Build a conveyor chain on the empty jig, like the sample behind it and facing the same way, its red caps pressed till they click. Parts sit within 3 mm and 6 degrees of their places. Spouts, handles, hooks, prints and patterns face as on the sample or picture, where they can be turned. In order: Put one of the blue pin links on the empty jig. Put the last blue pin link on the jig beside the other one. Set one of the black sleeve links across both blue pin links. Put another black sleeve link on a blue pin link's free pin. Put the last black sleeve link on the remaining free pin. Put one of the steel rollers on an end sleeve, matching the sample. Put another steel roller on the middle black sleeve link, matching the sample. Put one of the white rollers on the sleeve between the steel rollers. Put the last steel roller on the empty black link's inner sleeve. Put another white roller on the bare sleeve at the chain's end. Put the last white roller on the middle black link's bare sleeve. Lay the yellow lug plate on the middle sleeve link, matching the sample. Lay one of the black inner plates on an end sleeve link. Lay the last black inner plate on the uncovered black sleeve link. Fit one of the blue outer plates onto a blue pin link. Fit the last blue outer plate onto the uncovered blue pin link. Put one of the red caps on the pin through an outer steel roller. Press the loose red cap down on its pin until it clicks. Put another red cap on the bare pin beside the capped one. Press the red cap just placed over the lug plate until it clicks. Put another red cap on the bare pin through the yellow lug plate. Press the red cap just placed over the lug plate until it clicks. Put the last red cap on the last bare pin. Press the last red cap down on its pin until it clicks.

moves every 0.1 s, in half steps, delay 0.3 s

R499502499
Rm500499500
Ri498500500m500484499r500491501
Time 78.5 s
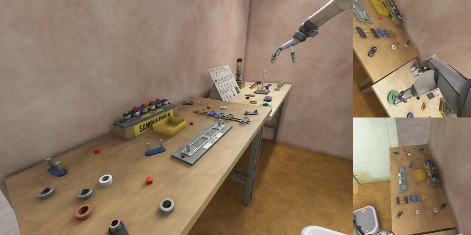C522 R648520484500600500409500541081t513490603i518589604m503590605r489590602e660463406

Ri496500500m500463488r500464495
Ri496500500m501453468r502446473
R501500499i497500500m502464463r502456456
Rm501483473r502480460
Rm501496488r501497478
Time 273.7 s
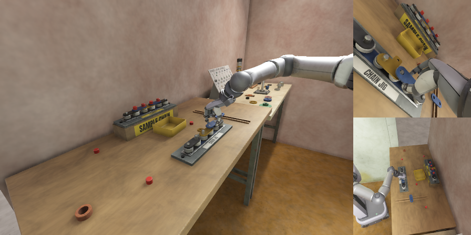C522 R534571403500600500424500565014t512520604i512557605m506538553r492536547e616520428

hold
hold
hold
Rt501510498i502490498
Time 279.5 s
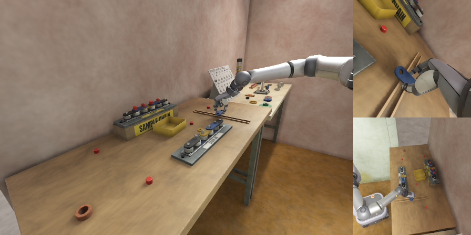C522 R554575451500600501422500563014t513520604i513557605m506536556r492534550e647522430

R437484385
R436494384
R436500384497500500500r500501499
R436500384
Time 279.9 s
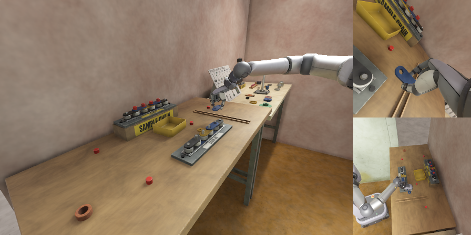C522 R547565437500600501422500563014t513520604i512557605m506537554r492534549e640520431

R436500384e399492483
R437500382e393498475
R437502382
R437502385
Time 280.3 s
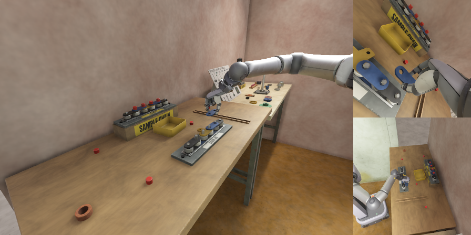C522 R536564418500600500422500563014t513520604i512557605m506537553r492535548e625518430

R440502391
R450502407
R462508427e436502463
R475514453e456510473
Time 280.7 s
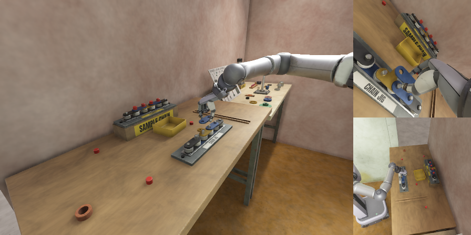C522 R526564398500600499423501563014t513520604i512557605m506537553r492536547e608518425

R488520475
R495518490t500518494r500501499
hold
hold
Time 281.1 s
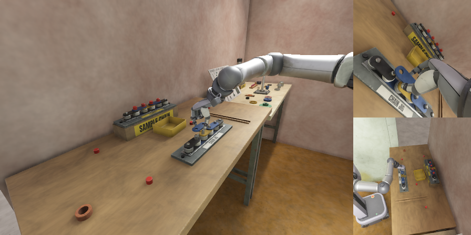C522 R518565385500600500422501563014t513520604i512557605m506537553r492536547e596517419

hold
hold
hold
hold
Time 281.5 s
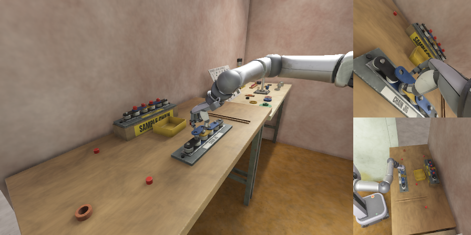C522 R518567384500600499422500563014t512520604i512557605m506537553r492536546e595519418

hold
R501504499500502500500
R504506498500506500500t502519495i503481494
R504510498
R504512498
R503512500
R501514499
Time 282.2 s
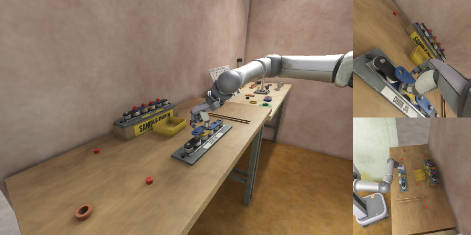C522 R518567384500600499423500564014t512520604i512557605m506537553r492537546e595519418

R501514499
R501514499
R501514499
R501514499
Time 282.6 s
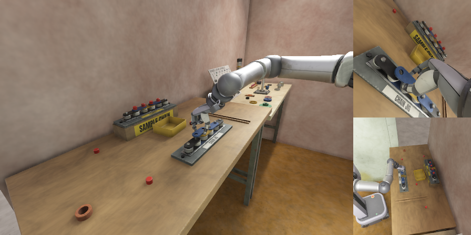C522 R519569384500600499424501565014t512520604i512557605m506537553r492537546e595519418

R501514499
R501514499
R501512499
hold
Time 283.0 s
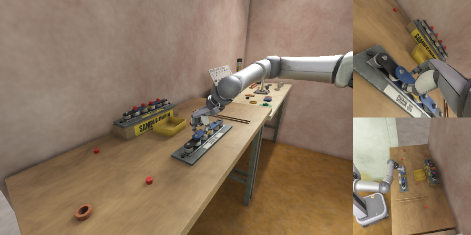C522 R519571384500600499424500565014t512520604i512557605m506537553r492537546e594520418

Rt502517495i503482494
hold
hold
hold
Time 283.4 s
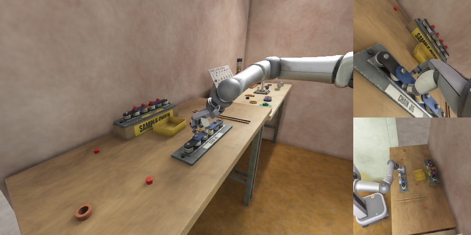C522 R519573384500600499424500565014t512521604i512557605m506537553r492537546e594521418

Rt501509498i502490498
Rt499500500i500499500
R500500497t500498500i500501500
R499496499t500497500i500502500
R499486499t500496500i500503500
R501472501t500499500i500499500
R505458513i500500499m500500501r500499501
R510452531i500499500m500499505r500499504e526482516
R518464563i500501500m500499506e544492527
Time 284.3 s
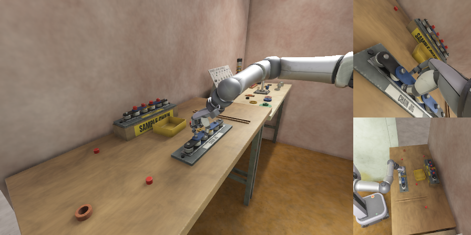C522 R519572384500600499424501565019t512517604i512560605m506537553r492537546e594520418

R525480594m500499506r500499504
R532494616m500500505r500499505
R536500626
R538502630r500499504e586506533
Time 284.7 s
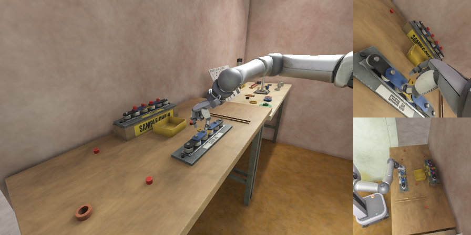C522 R520565388500600499424500565018t512517604i512560605m506536557r492535549e598518420

R538500633
R538502633
R538500633503498500500
R538500633
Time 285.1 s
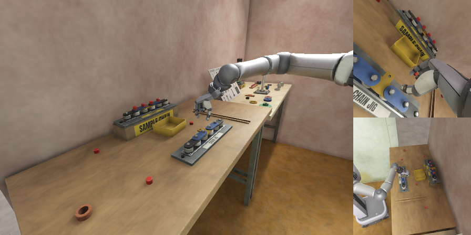C522 R525564408500600499424501565019t512517604i512561605m506536562r492534554e612517427

R538500633
R538502633e548510507
R538500633
R539502631
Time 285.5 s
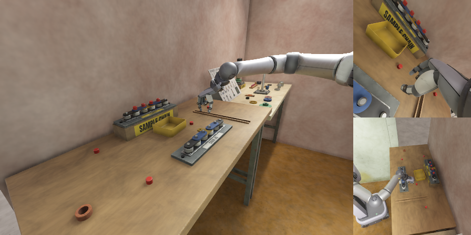C522 R531564431500600500424500565019t512517604i512561605m506536562r492534556e624518430

R539500631
R538500633
R538502633501498501500
R536510629
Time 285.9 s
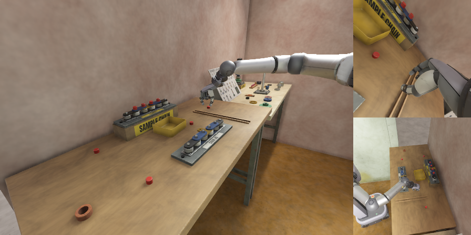C522 R537564453500600500423500564019t512517604i512561605m506536562r492534556e630519431

R535520625
R530538606
R523552581e459528495
R515552549
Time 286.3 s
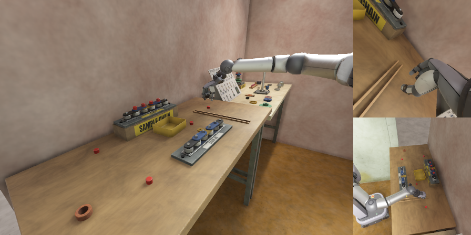C522 R543565476500600500423500564019t512517604i512561605m506536562r492534556e630519431

R508542524
R503524508
hold
hold
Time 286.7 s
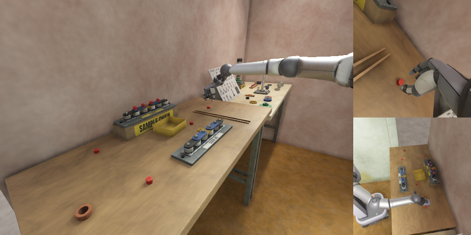C522 R547572491500600500423500563019t512517604i512561605m506536562r492534556e624523430

hold
hold
hold
hold
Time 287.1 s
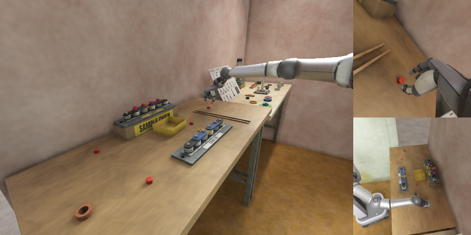C522 R548574492500600500423500564019t512517604i512561605m506536562r492534556e623524430

R499504499
R499510499
R496518499
R497526500
R497530500
R499530499
R499524499
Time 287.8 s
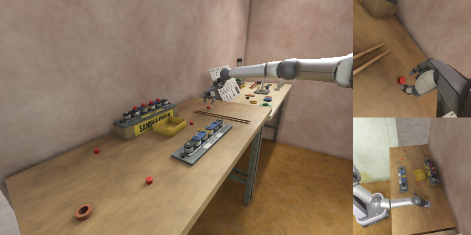C522 R547576492500600500423500564019t512517604i512561605m506536562r492534556e622524430

R499518499t500504500i500496500
Ri500495500
R500506500t500504500i500495500
Rt500504500i500495500
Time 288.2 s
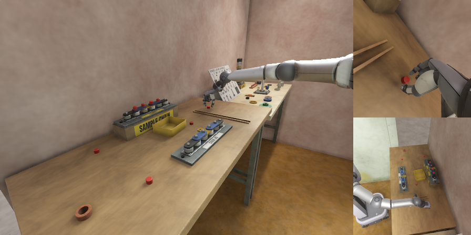C522 R547580492500600500423500564019t512517604i512561605m506536562r492534556e621526429

Ri501495500
R500502497t501503500i501495500
Rt501503500i501495500
Rt500499500i500498500
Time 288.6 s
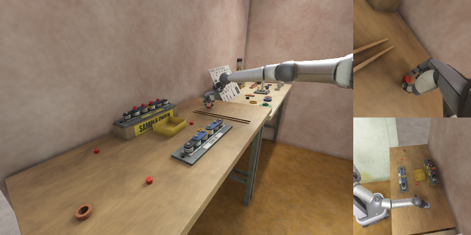C522 R547582492500600500423500564012t512522604i512556605m506536562r492534556e620527429

Rt500504499i500495498r500500499
Rt501508498i501492497m500500498r500500498
Rt501512497i501490496m500500497r500500497
R499496499e501506501
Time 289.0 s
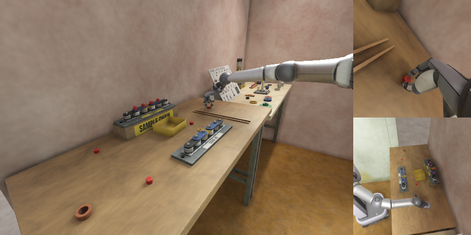C522 R547582492500600500423500564008t513523604i513552606m506536562r492534556e621527429

R500488497t501512497m500500497r500500498
R498472490r500500498
R498448476500498500500m500500497r500500498
R494430448500494500500t501511497i502490497r500500498
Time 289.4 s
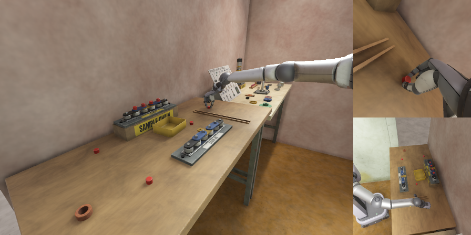C522 R547582492500600500423500564007t512524604i513550605m506536559r492534553e621527429

R493418420500492500500
R489422394500490500500m500500497r500500498
R488436377499490499500
R485456369499488499500
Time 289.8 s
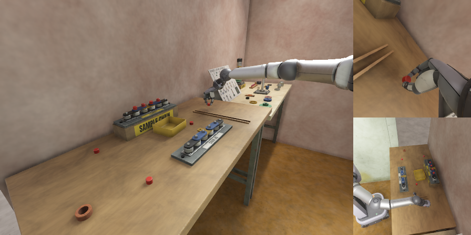C522 R546575489500600500422500563006t512524604i513551605m506537556r492534551e625524430

R485476363499488499500m500501499r500501498e534500501
R485490363500488500500e525500499
R485498363500488500500e517500499
R485500363500486500500e507502501
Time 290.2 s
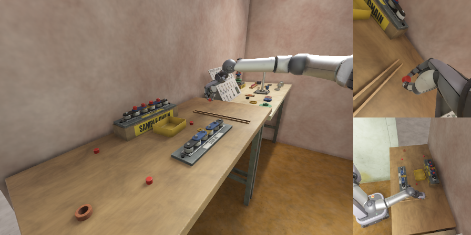C522 R545563470500600500419500558006t512525604i514551605m506537554r492534549e634520431

R485502363499486499500r499501500e497502500
R485502366499488499500
R483502365499488499500
R485500366500488500500
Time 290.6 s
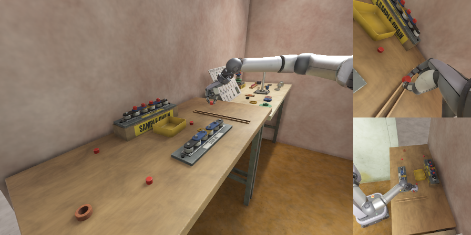C522 R542562448500600501415500552007t512525604i514551605m506537553r492535547e638520431

R485502372499488501500
R488504389499490501500
R491506413499492499500
R493510439499494499500
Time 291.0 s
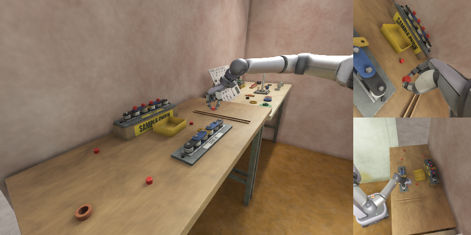C522 R540562426500600501411500546007t512525604i514551605m506537553r491536547e634519431

R496516466
R498516485
R500512494
hold
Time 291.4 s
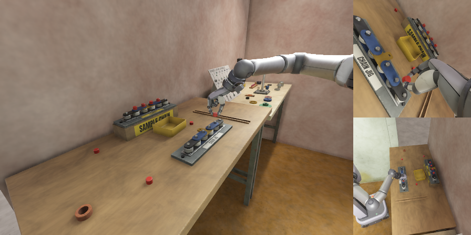C522 R538562410500600500409500542007t512525604i514551605m506537553r491536547e629518431

Rt503511497i501490497
hold
hold
hold
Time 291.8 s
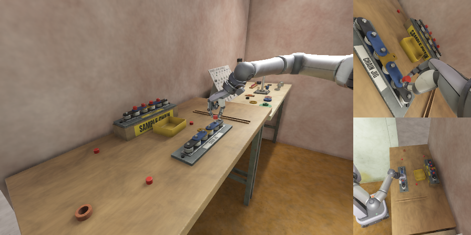C522 R538564408500600500409501541007t512525604i514551605m506537553r491536547e628519431

hold
R500504500
R499506501
R499510501t500510497
